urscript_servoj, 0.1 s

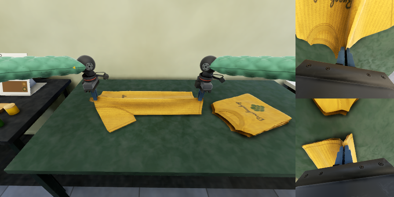R joints 104 52 -111 101 96 -78 -42, 793 -310 98, -1 0 -100, -100 0 1, 3. L joints 103 52 -110 101 -84 79 -42, 796 309 100, 0 0 -100, -100 0 0, 4. Torso joints 590. Base. Head 0 36. Camera 151 0 564, 81 0 -59, 0 -100 0
servoj([1.8113, 0.9024, -1.9427, 1.7696, 1.6788, -1.3629, -0.7387]) # right
rq_move(247) # right
servoj([1.7951, 0.9030, -1.9182, 1.7650, -1.4719, 1.3726, -0.7411]) # left
rq_move(246) # left
set_torso([0.590])
set_base([0.000, 0.000, 0.0000])
set_head([-0.0011, 0.6196])

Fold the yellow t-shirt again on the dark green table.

servoj([1.8310, 0.8887, -1.9299, 1.7394, 1.7029, -1.3906, -0.7575]) # right
rq_move(250) # right
servoj([1.8132, 0.8891, -1.9032, 1.7339, -1.4481, 1.4022, -0.7606]) # left
rq_move(250) # left
set_base([0.000, 0.000, -0.0001])
